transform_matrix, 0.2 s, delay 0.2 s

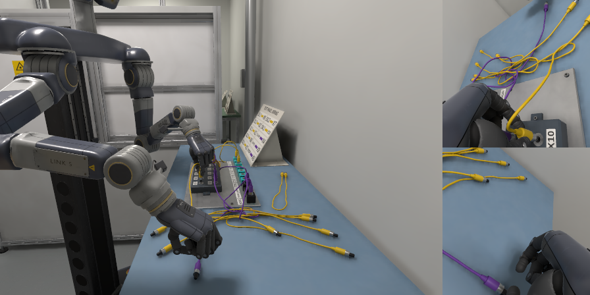R 547 -363 50, 0 0 -100, 97 23 0, 9, tips 17 29 107, 18 64 108, 7 43 74, -10 40 66, -21 39 59. L 419 33 82, 8 5 -100, -74 67 -3, 1, tips 17 -35 124, 18 -58 125, 6 -45 63, -10 -42 56, -22 -42 51. Base. Camera 715 -768 405, -25 93 -26, 97 26 -1
right matrix: -0.230 0.973 0.000 0.547 0.973 0.230 0.003 -0.363 0.003 0.000 -1.000 0.050; gripper: 0.009; thumb: 0.017 0.029 0.107; index: 0.018 0.064 0.108; middle: 0.007 0.043 0.074; ring: -0.010 0.040 0.066; little: -0.021 0.039 0.059
left matrix: -0.663 -0.744 0.083 0.419 -0.743 0.667 0.050 0.033 -0.093 -0.029 -0.995 0.082; gripper: 0.001; thumb: 0.017 -0.035 0.124; index: 0.018 -0.058 0.125; middle: 0.006 -0.045 0.063; ring: -0.010 -0.042 0.056; little: -0.022 -0.042 0.051
base: 0.000 0.000 0.000

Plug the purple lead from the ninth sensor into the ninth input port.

right matrix: -0.230 0.973 0.000 0.547 0.973 0.230 0.003 -0.362 0.002 0.001 -1.000 0.050; middle: 0.007 0.044 0.073; little: -0.021 0.040 0.059
left matrix: -0.662 -0.745 0.086 0.419 -0.744 0.667 0.049 0.033 -0.093 -0.031 -0.995 0.078; gripper: 0.000; thumb: 0.022 -0.059 0.114; index: 0.020 -0.035 0.114; ring: -0.010 -0.043 0.056; little: -0.021 -0.041 0.052
